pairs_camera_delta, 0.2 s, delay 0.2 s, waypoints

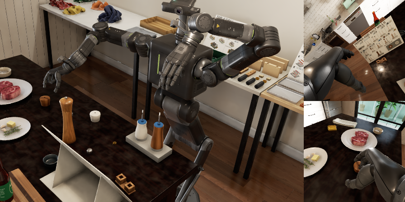R -545 -72 1808, -32 95 7, -85 -31 42, 43, tips 15 7 124, 15 86 126, 7 43 74, -10 40 66, -21 39 60. L 75 -79 1224, -7 85 52, 68 -34 65, 96, tips 15 12 123, 21 -106 124, 4 -106 125, -13 -107 122, -28 -104 102. Base. Camera 1056, 7 -85 -52

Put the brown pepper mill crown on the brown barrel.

R: position x=-34 y=+14 z=+66 rotation rx=+0.2 ry=+5.4 rz=+3.6 grip=-1 thumb thumb_x=+0 thumb_y=+0 thumb_z=+0 index index_x=+0 index_y=+0 index_z=+0 middle middle_x=+0 middle_y=+0 middle_z=+0 ring ring_x=+0 ring_y=+0 ring_z=+0 little little_x=+0 little_y=+0 little_z=-1 | L: position x=+0 y=+1 z=-1 rotation rx=+0.2 ry=+0.0 rz=+0.0 | base forward=+0 left=+0 turn_left=+0.0
